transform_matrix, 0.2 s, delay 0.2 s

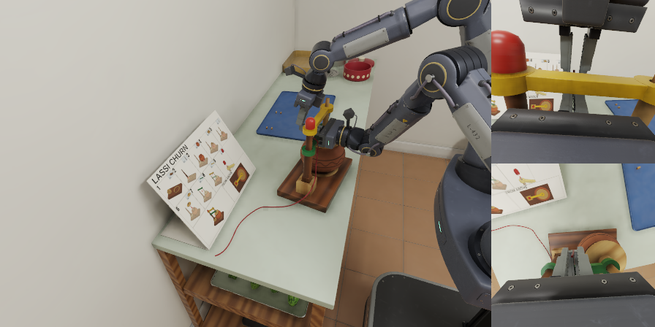R 606 -158 277, 25 -4 -97, -14 -99 0, 15. L 596 -157 252, 99 -14 0, -14 -99 0, 2. Base. Camera 397 665 781, 36 -69 -63, -91 -40 -9
right matrix: 0.957 -0.142 0.252 0.606 -0.137 -0.990 -0.037 -0.158 0.255 0.000 -0.967 0.277; gripper: 0.015
left matrix: 0.001 -0.136 0.991 0.596 0.000 -0.991 -0.136 -0.157 1.000 0.000 -0.001 0.252; gripper: 0.002
base: 0.000 0.000 0.000

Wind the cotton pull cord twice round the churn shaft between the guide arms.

right matrix: 0.957 -0.142 0.253 0.606 -0.138 -0.990 -0.036 -0.158 0.255 0.000 -0.967 0.278; gripper: 0.000
left matrix: 0.001 -0.136 0.991 0.597 0.000 -0.991 -0.136 -0.157 1.000 0.001 -0.001 0.252; gripper: 0.042
